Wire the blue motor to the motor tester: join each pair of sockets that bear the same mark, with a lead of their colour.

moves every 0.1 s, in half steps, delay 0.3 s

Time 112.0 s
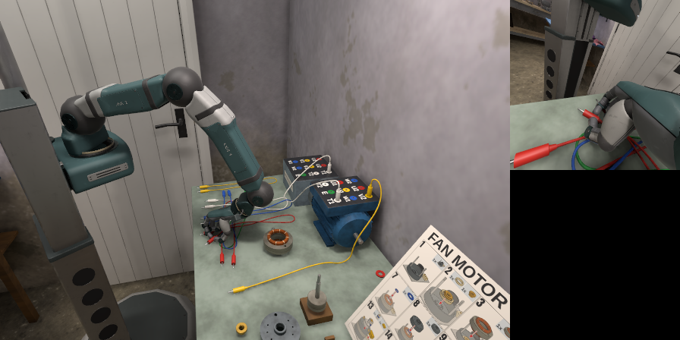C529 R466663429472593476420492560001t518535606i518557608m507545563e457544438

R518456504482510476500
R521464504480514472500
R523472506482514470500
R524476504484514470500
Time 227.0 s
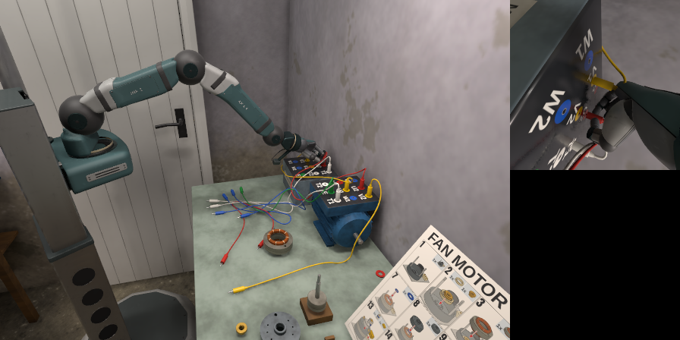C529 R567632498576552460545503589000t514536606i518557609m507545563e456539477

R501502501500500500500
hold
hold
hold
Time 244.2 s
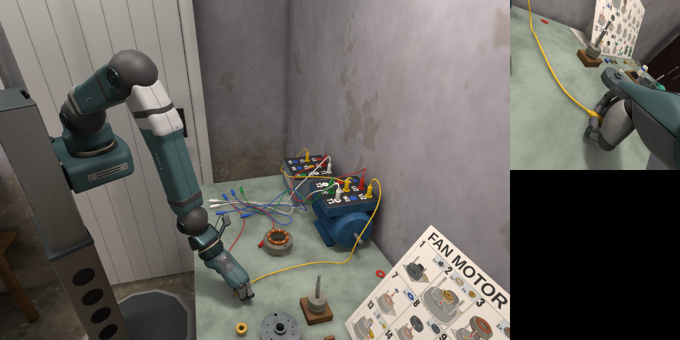C529 R490664380512599510566499425000t517536605i519557607m507544568e439530411

Ri501489494m500500497
hold
hold
Rm500501499
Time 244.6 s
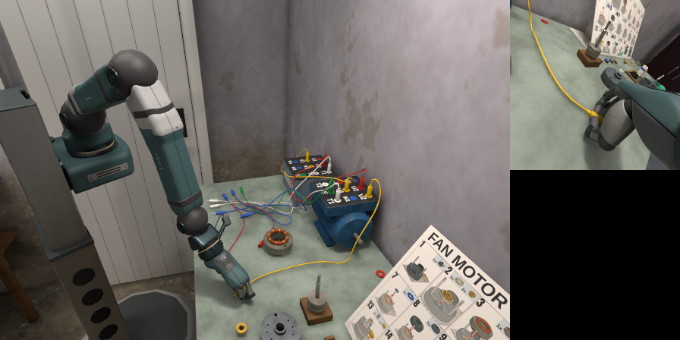C529 R490664380512599510566499425000t518537605i518557607m507544564e439530411

R500492503t502514492i503487492
R500474506501502496500t502515492i503486492
R501448510501508490500
R504420516503512483500i503485492
R507406524504516476500
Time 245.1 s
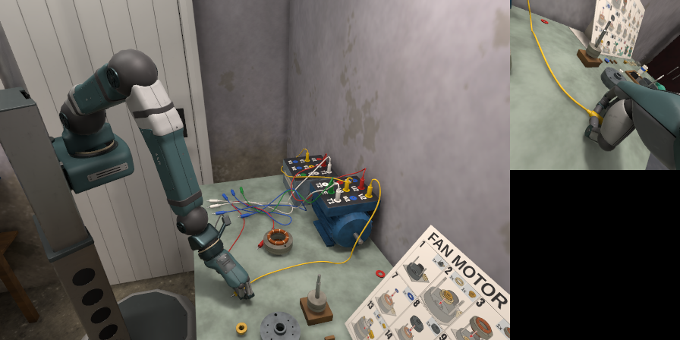C529 R490663380512599510566499425000t518537605i519557607m507545563e438528412

R507408530506518472500
R509414531508518469500
R509416531511518469500
R509416531511516469500
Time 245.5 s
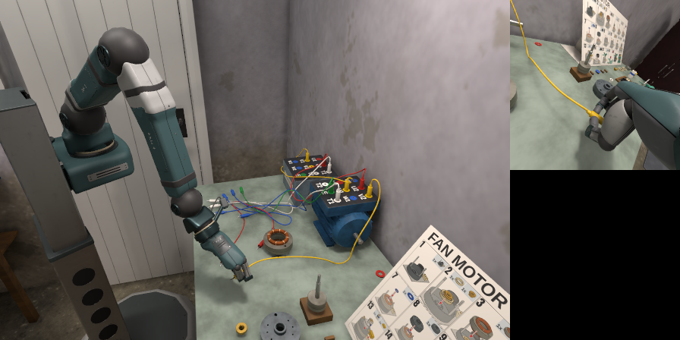C529 R492646384527596510558492419000t517537605i519557607m507545563e433514418

R507416533511514469500
R514424540513512467500
R527438558513506467500
R537458568513498473500
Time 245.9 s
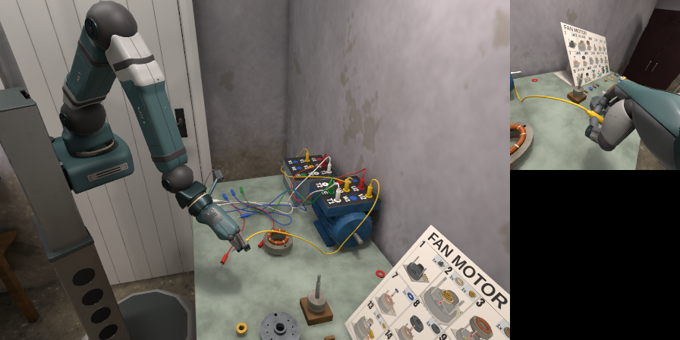C529 R494627390550586512544486411000t517537605i519557608m507545563e426504426

R536482564508494483500
R534498556506492489500
R533502552506492492500
R533502552506490492500
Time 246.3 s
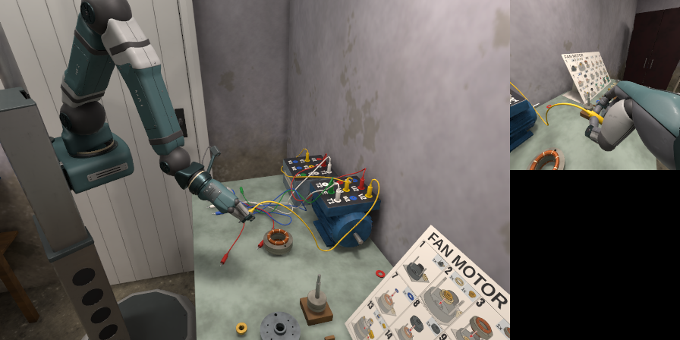C529 R500615402567572517539486409000t517537605i519557608m507545563e426501432

R531504554506490492500
R531504554506490492500
R533504552506492492500
R533502552506492492500
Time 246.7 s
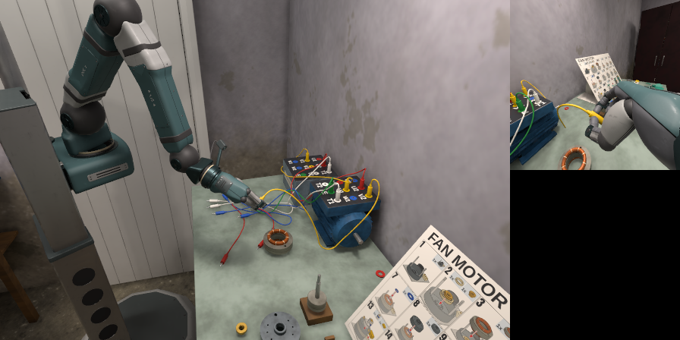C529 R508615415570566525544487411000t517537605i519557608m507545563e431503436

R531502554507492493500
R531502554506492494500
R533504552504492493500
R531504551506492492500
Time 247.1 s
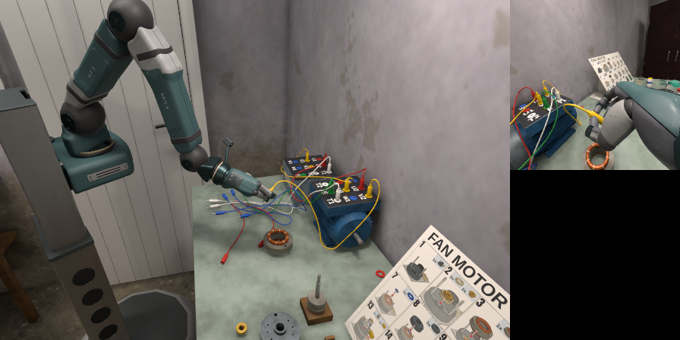C529 R515616426572561532549488414000t517537605i519557608m507545563e435506440

R530504552507492493500
R531502554507492493500
R533502552507492493500
R531504551507492493500
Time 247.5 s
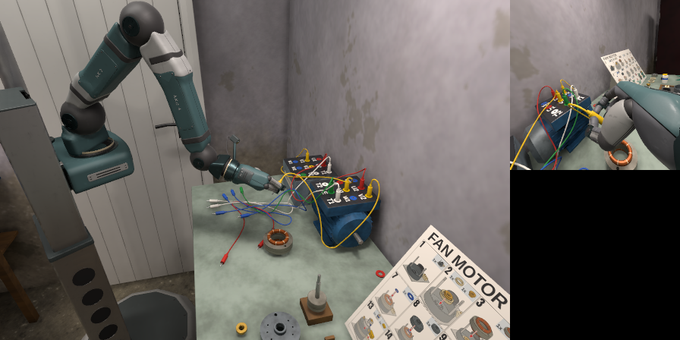C529 R521616435573556539553489416000t517537605i519557608m507545563e439509444

R531504551508492494500
R530504552508492494500
R531502554507492493500
R531502551507492493500
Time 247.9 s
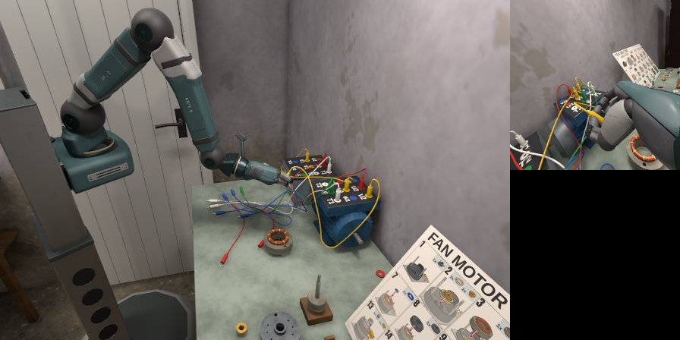C529 R529617448573550547558491419000t517537605i519557608m507545563e443513449

R531502551508492494500
R531504551508492494500
R531502551508492494500
R531502551508492494500
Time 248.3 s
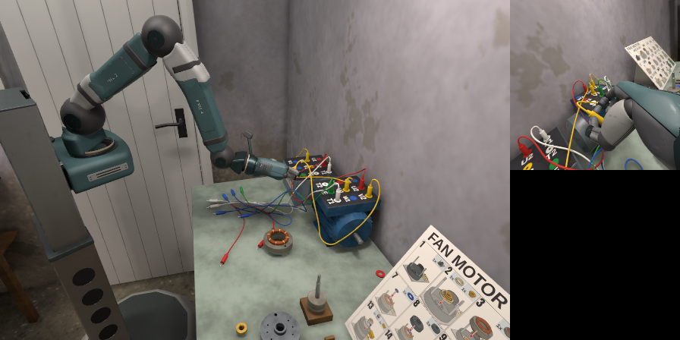C529 R535617459572544553562492422000t517537605i519557608m507545563e447517454

R531502551508494494500
R530504552507494496500
R531504551507494496500
R534506556510492496500
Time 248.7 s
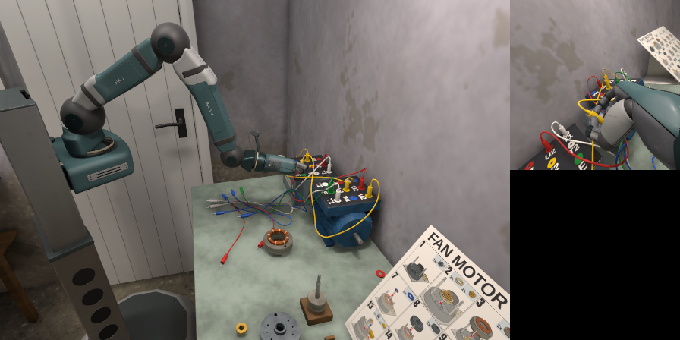C529 R542618470571537559566495425000t517537605i519557608m507545563e450522459

R543506571513492493500
R547510578513490493500
R547512575513492493500t503516491i503485490
R538512561511494494500
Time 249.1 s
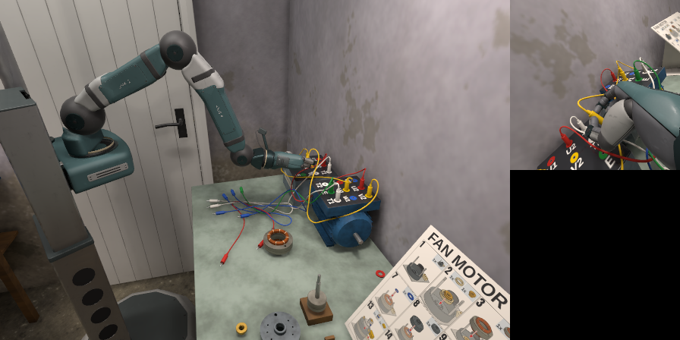C529 R550618483569530566570497428000t517537605i519557608m507545563e453528465

R528510545508494497500
R517506528506496497500
R507502513
hold
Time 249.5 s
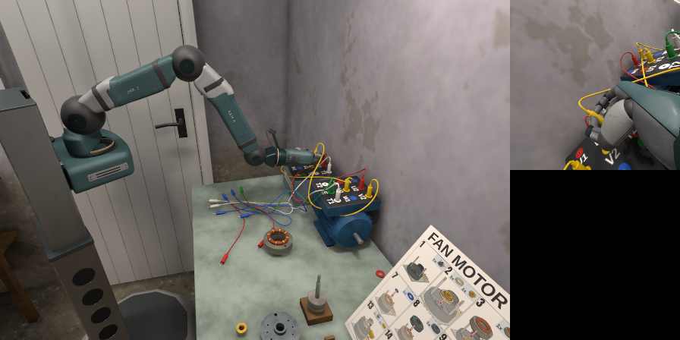C529 R559621497566522572573500432000t517537605i519557607m507545563e456537471

hold
R493508504
R487516510501498501500
R487524510
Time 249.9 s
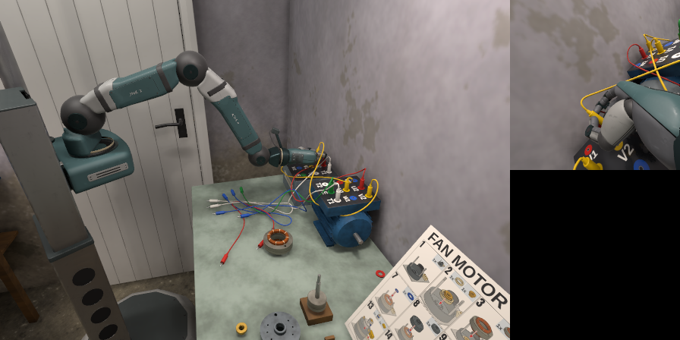C529 R559621498566520572574500433000t517537605i519557607m507545563e457539471

R489528509500498500500
R492528506
R497524503
R500518500
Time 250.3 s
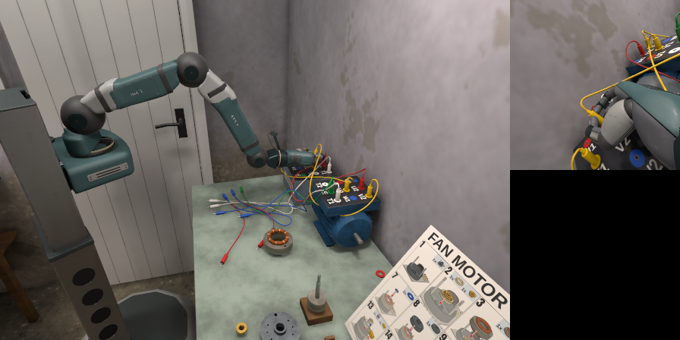C529 R557625500565520573574501433000t517537605i519557607m507545563e458542472

R500512500
R500506500
hold
hold
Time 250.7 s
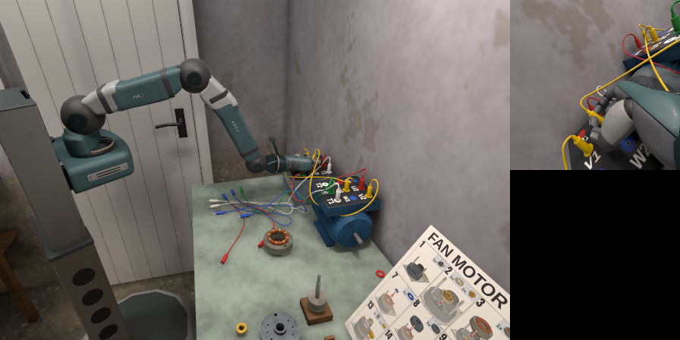C529 R557629500565520573575501434000t517537605i519557607m507545563e458545473

R497504497
R494506494
R493508490500502500500
R491510489
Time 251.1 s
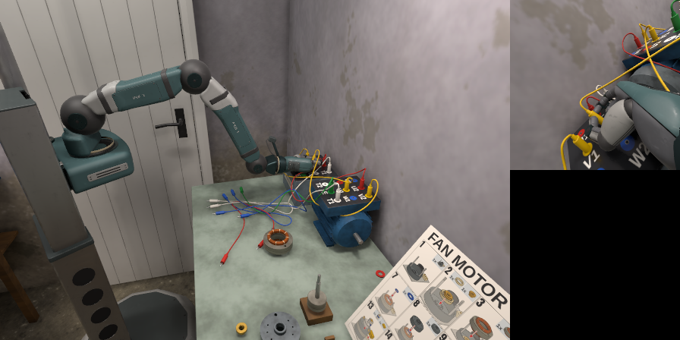C529 R557629500565520573575501434000t518537605i519557607m507545563e458545473

R491512492
R494514494
hold
R497510497500500503500
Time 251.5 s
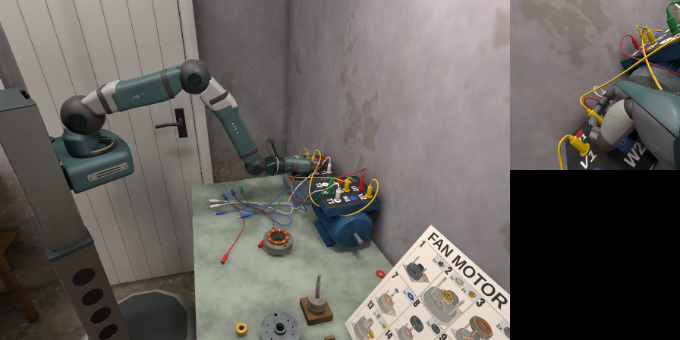C529 R555630499566520573574500433000t518537605i519557608m507545563e459545472

hold
hold
R500500500500500500500
hold
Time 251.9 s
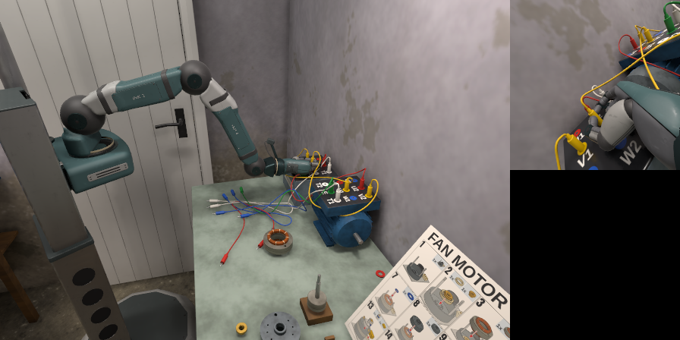C529 R555631499566520573574501433000t518537605i519557607m507545563e459545472

hold
hold
R500500500
hold
hold
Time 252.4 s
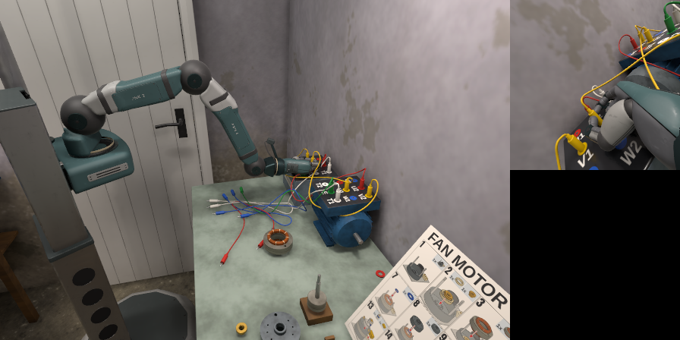C529 R555630499566520573574500433000t518537605i519557608m507545563e459545472

hold
Ri503485491
R499504499t501510495i502490494m500500503
R497508497t500501500i500500498m500499506
R497508497500500503500t500494501i499506500m499499510
Rt499493501i498506501m499499509
Rt499494501i499506501m500500507
Rt500498500i499504500m500501504
R500500500
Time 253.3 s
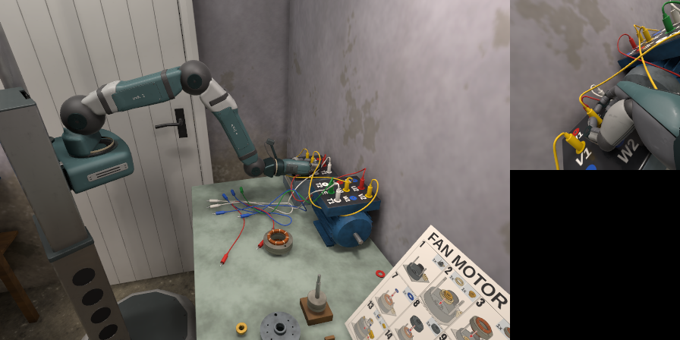C529 R555631498566520573574501433007t518531607i518563608m506543574e459545472

R500498500499500501500
R500490500489498509500
R500482497477496514500i499500500
R500476497473494518500i500499500m500500499
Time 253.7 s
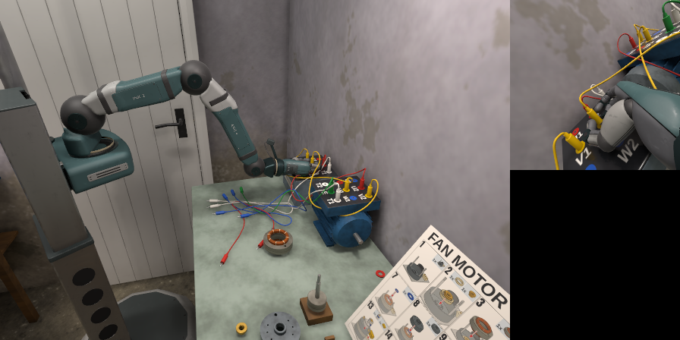C529 R555631498565522572574501433010t518530606i517566608m506544576e459545472

R500478500472494520500i500498500m500500498
R501478501473492518500
R500480500476492518500
R500482500480492517500
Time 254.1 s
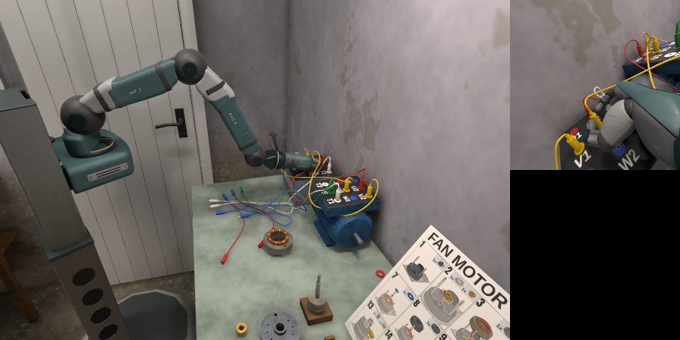C529 R555628498558544569577498436009t518530606i518565608m506544575e455535471

R500486500486494511500
hold
hold
R500500500499500501500
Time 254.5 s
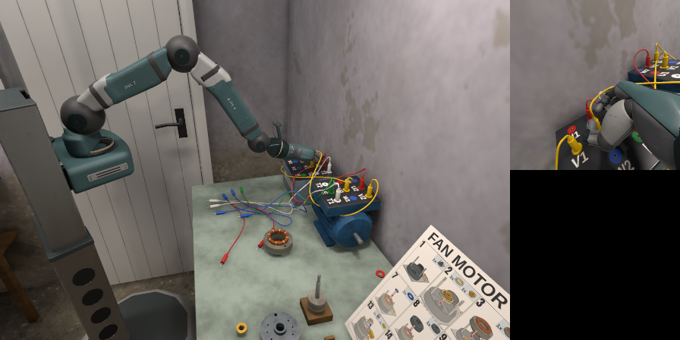C529 R554625498550558564580498440009t518530606i518564608m506544574e452528470

Ri500499500
hold
hold
R504502501t500505500i501495500
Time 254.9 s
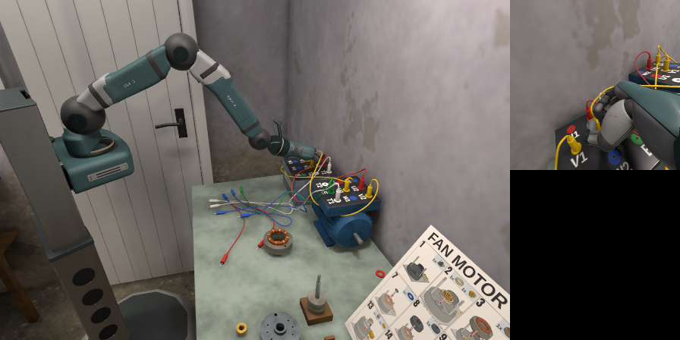C529 R554625498549559564580498440009t518530606i518564608m506544574e452527470

R506502503
R506504503i501495500
R504502501i500495500
Ri500495500
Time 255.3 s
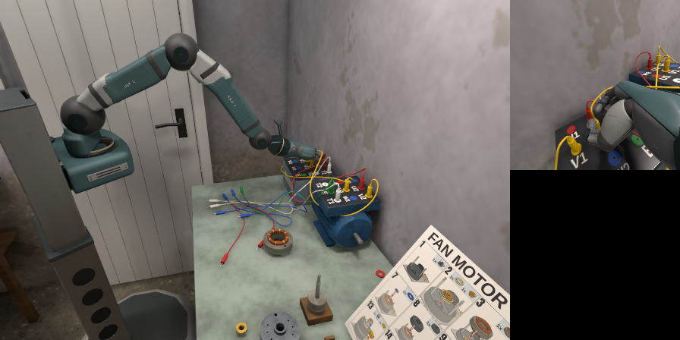C529 R555625498549559564580498440004t518533606i518560608m506544574e452528470

R501500501t499502500i500495500
Rt500503500i501495500
Rt500503500i501495499
Rt500503500i501495499
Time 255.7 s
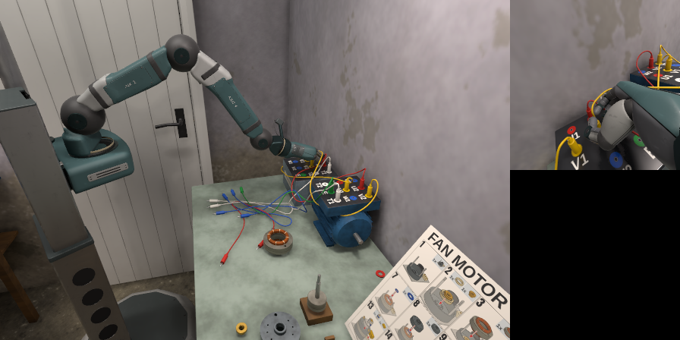C529 R556626498549559564580498440000t518536606i519555608m506544574e453528470

Rt500504500i501495498
R500500500t500504498m500500499
R499502499t500504497i500495497m500500497
R496504499
R496510499m500500497
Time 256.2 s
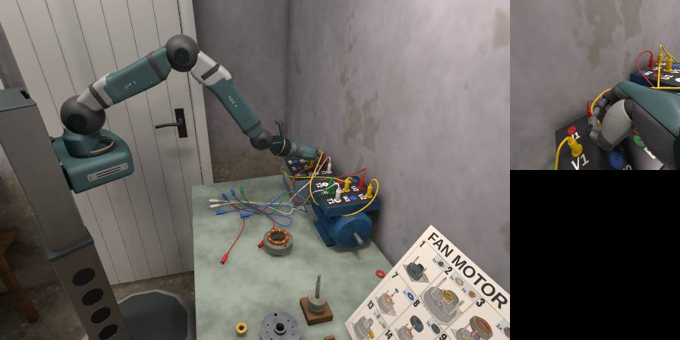C529 R556626498549559564580498440000t518538607i520551609m506544574e453528471

R497516500
R500524503500500500500
R501528504i501496498
R500526503
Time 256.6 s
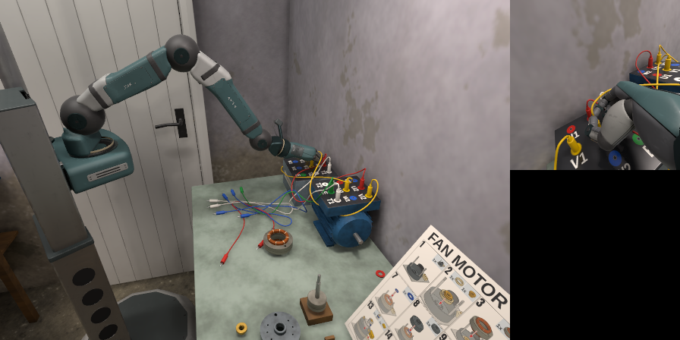C529 R555626498549559564580498440000t518537606i519551608m506544571e453529470

R500526503t500505499
R500526503t500506499i501495498
hold
Rt499507498
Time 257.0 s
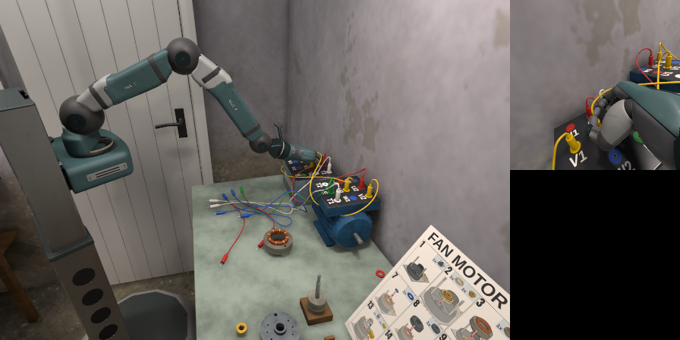C529 R555628498550558564580497440000t519537605i520550606m506544570e454530471

Ri500494498
R504504501500500500500
Rt500508497i500493497m500500499
Rt500507498i499495498
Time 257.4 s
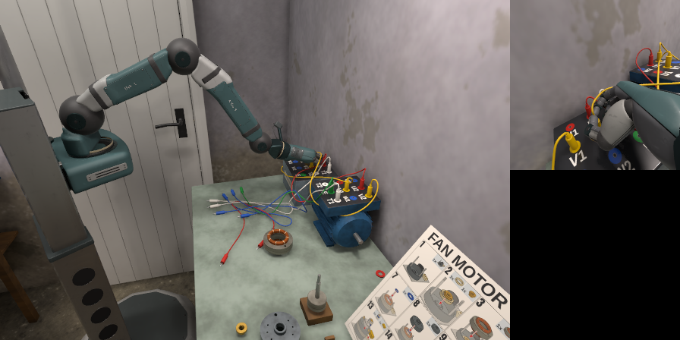C529 R555628498550558564580497440000t519538605i521550606m506544570e454531471

Rt499505499i499497499
Ri501496498
R501502501t500506498
Ri501495497
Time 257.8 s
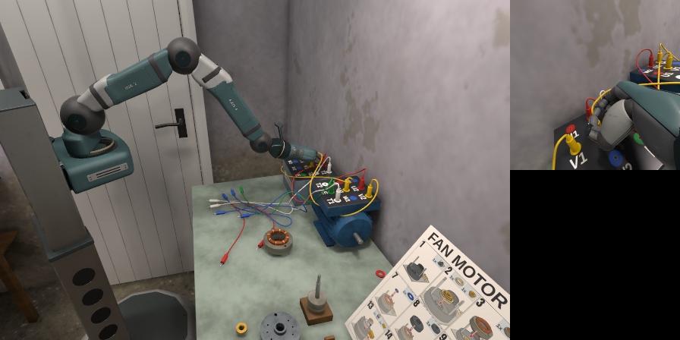C529 R556627498550558564580497440000t519538606i519550607m506544569e453530471

R503502500
Rt499504499i500497499m500500501
hold
R500500500
Ri501497498m500500501
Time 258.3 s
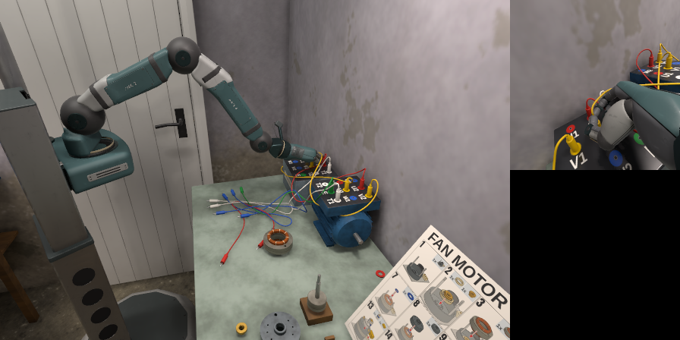C529 R556627498550558564580497440000t518537606i519550608m506544570e453530471

hold
hold
R501506501i500497498
R500520503t499499499i499504499m500500501
R497528503500500503500t499492501i498513500m500500502
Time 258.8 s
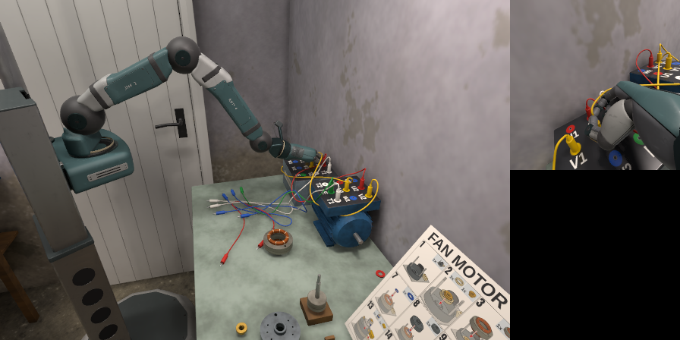C529 R556627498550558564580497440000t518538606i520550608m506544571e453530471

R497528503t499488501i498518501m500500502
Rt499488501i498515501m500500502
Ri498510500m500500502
Rt500497500i499506500
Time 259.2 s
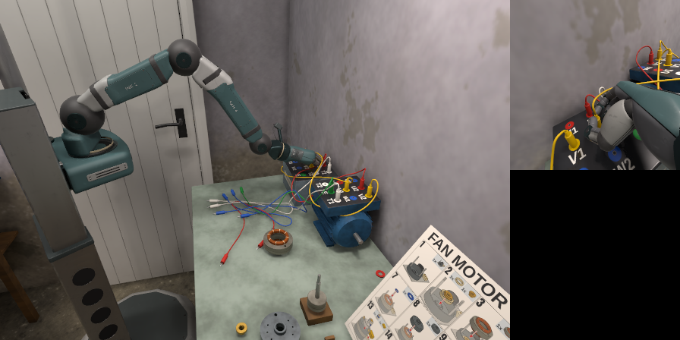C529 R555631498549559564580498440007t518531607i518562607m506544572e454532471

hold
Rt500501500i500501500
hold
R497498497i500499500
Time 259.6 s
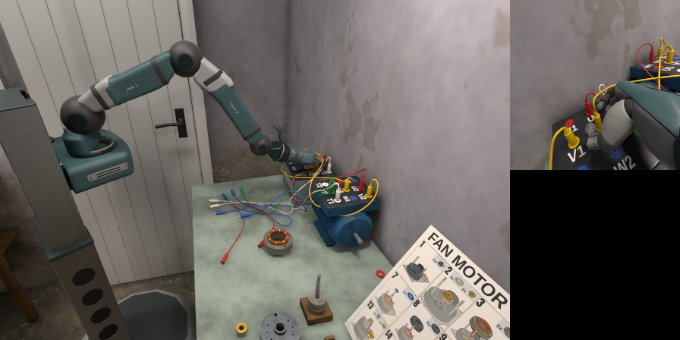C529 R555631498549558565580498440019t518524607i517572608m506544574e454532471

R491494489
R483486477500502500500i500499500
R469472460500506500500i500499500
R459464451496506501500i500499500
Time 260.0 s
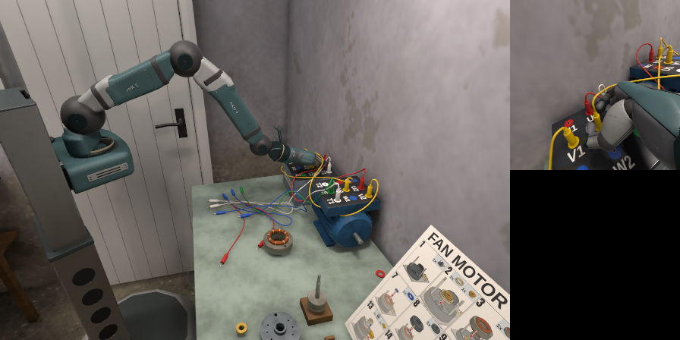C529 R554631497549559564580498440017t517525607i517571608m506544574e454531471

R460464455486498506500i500499500
R467474468475492511500
R477488483470486513500
R484496490469484514500
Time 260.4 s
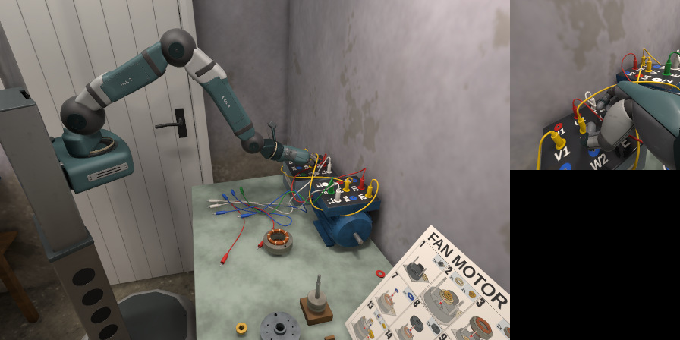C529 R546623487549564559579496439017t517525607i517570607m506544574e449521466

R487500493469482514500
R486500494470480516500
R486502494472480514500
R487502496472478514500
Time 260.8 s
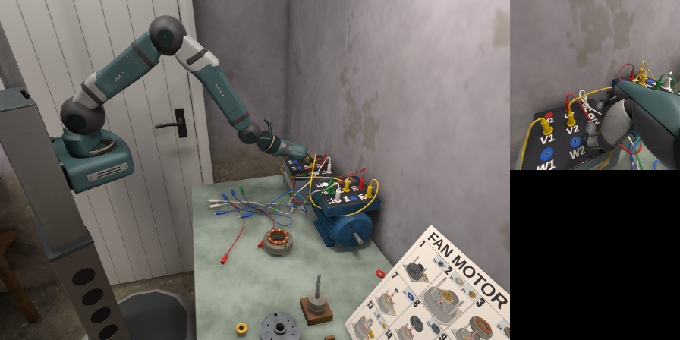C529 R542623485534581548587492451017t517525607i517569607m506544574e445515465

R487502496472478514500
R487500496475478514500
R486500494475476514500
R486502494475476514500
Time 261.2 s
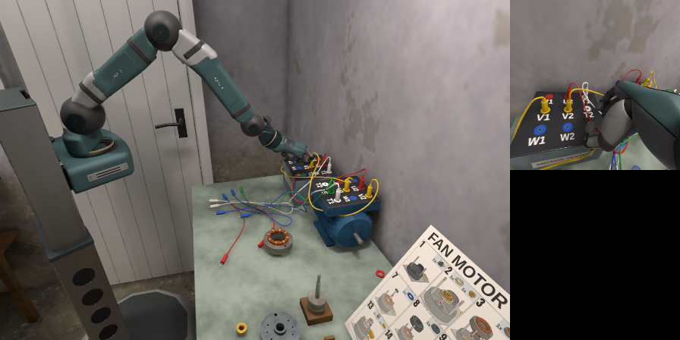C529 R538624483519592535594493467017t517525607i517569607m506544574e443513465

R487502496476474516500
R487502496476474516500
R487502496477474514500
R486504494479472516500
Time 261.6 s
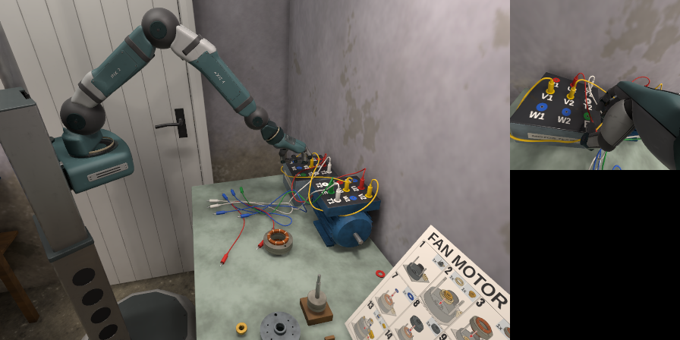C529 R535625481505598521599498484017t517525607i517569607m506544574e442512465

R486504494480472514500
R484504496480472514500
R484504496482472516500
R484504496482470516500
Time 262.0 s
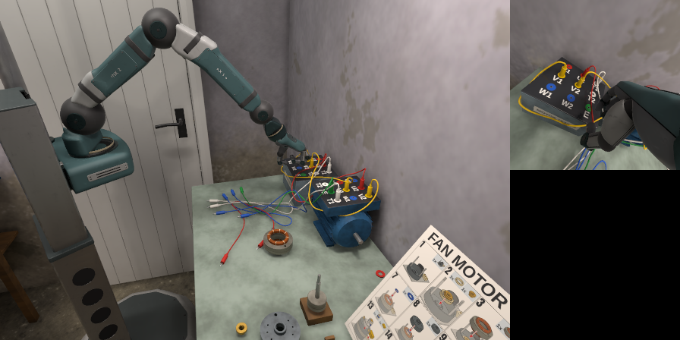C529 R532626480492600505600508504017t517525607i517569607m506544574e443512465

R487504496483470514500
R487504496484470516500
R484504496484470516500
R486504497487472513500
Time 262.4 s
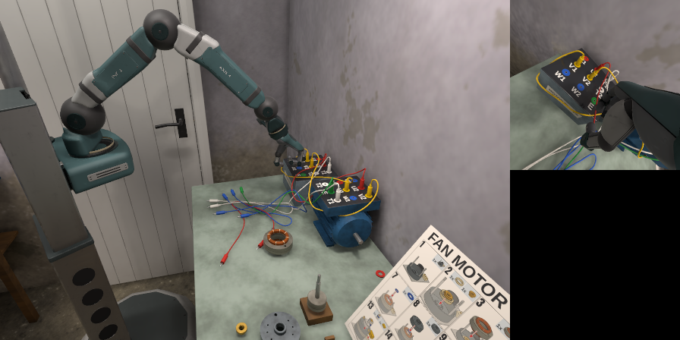C529 R528627478481597487594522526017t517525607i517569607m506544574e443513465

R493502499493484507500
hold
hold
R493502496496488507500
